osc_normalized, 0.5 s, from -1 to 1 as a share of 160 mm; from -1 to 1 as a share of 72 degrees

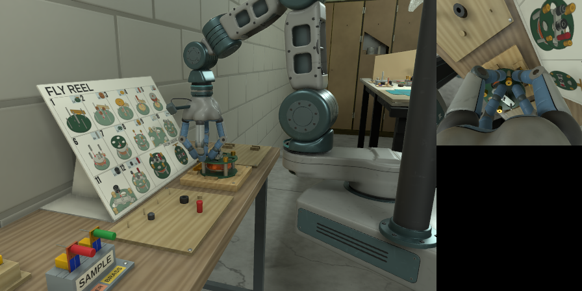R 461 197 73, 0 0 -100, 71 -70 0, 25, tips 0 -22 157, 21 0 157, 0 22 157, -22 0 157. Base. Camera -233 713 317, 75 -62 -25, -64 -77 -1

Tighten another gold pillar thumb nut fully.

[0.000, 0.000, 0.018, 0.000, -0.001, -0.338, 0.69, 0.000, 0.000, 0.000, 0.000, 0.000, 0.000, 0.000, -0.022, -0.002, 0.018, 0.000, -0.002, 0.000, 0.000, 0.000]
